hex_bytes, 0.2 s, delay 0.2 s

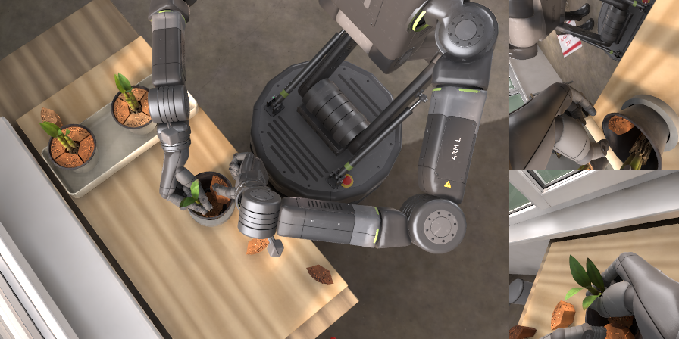R -107 1105 249, 68 51 -53, -73 36 -58, 0, tips 15 39 125, 17 49 125, 6 44 68, -10 42 60, -21 40 54. L -59 1120 313, -70 67 25, -62 -37 -69, 27, tips 15 -18 124, 15 -76 126, 6 -43 74, -10 -40 66, -22 -39 60. Base. Camera 1239, 0 96 29, 100 0 0

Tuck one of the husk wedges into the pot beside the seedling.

7E27AE7FA7D481A7A7FFF8008008008008008008008008008008008008008008007B07DA77B800800800B7E800800800800800800800800800800800800800800800800800800
